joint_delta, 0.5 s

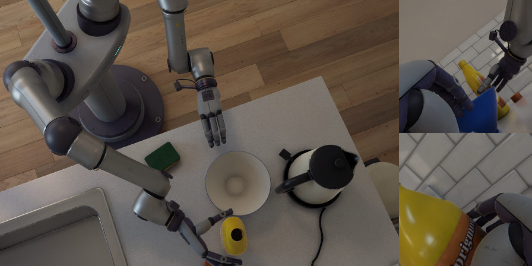R joints 4 48 76 -6 -26 70, 816 -302 1015, 77 62 -17, 62 -78 -1, 106, tips 17 -16 134, 29 119 135, 6 120 135, -18 121 131. L joints -19 47 113 -31 -61 -8, 627 -79 975, 60 -58 -55, -32 46 -83, 30, tips 16 -28 137, 25 -75 138, 6 -75 138, -14 -76 134. Camera 756 -375 2246, -13 22 -97, 86 51 0

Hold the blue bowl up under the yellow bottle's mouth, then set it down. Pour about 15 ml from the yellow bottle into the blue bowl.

R500500501500500500500t499490493i501510493m500510494r499508494 L492469482493544527525t501513500i501488500m500488500r499488500
